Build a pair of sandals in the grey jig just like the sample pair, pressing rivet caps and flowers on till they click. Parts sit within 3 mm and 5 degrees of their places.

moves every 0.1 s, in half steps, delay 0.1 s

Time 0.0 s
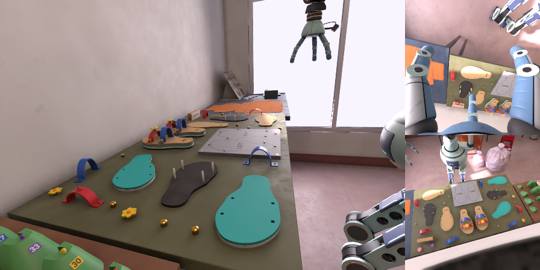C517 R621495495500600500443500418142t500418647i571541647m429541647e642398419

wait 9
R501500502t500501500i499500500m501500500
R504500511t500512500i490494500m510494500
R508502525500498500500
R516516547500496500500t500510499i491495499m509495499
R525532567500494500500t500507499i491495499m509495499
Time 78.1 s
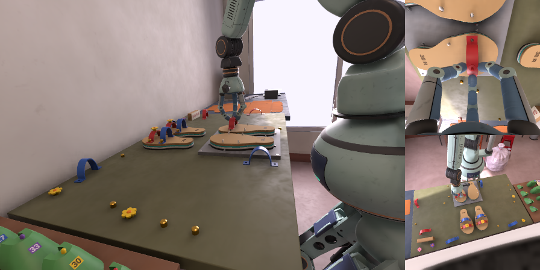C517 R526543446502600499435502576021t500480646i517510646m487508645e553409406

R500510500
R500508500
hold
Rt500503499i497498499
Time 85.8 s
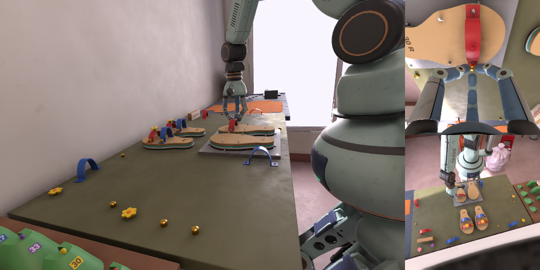C517 R529547455500600500434500575012t500486646i513508646m489506645e553413413

R500508500
R500508500
R500506500
R500504500
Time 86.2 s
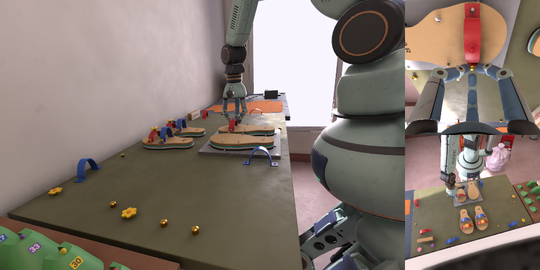C517 R529549455500600500434500575012t500486646i513508646m489506645e552414414

Ri498497499
hold
hold
Rt500501500i499499499
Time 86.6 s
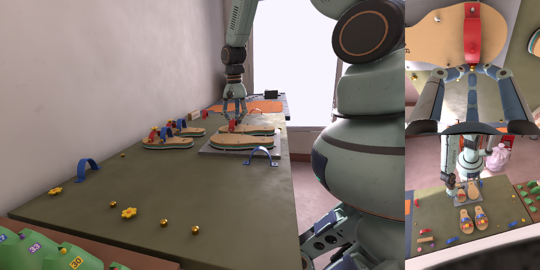C517 R529549455500600500434500575012t500486646i513507646m489506645e552414414

R500498500t500501500i500501500
R500494500t500498500i502501500m498501500
R500490500t500497500i503502500m497502500
R498488501
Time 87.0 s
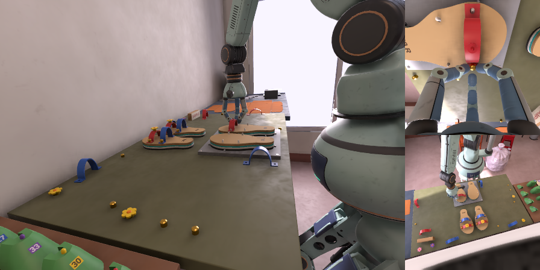C517 R529548455500600500434500575015t500484646i514509646m488507645e552413413

R494486500t500498500i502501500
R491488499t500498500m497502501
R489494498500498500500i501500500
R491498499m497502501
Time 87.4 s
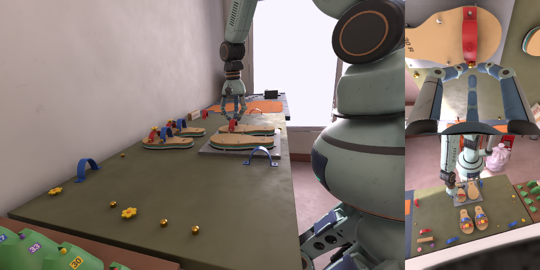C517 R527546455500600500434500575020t500481646i516510646m485509645e552413412

Rt500499500m498501501
hold
hold
Rt500504500i497498500m503498500
hold
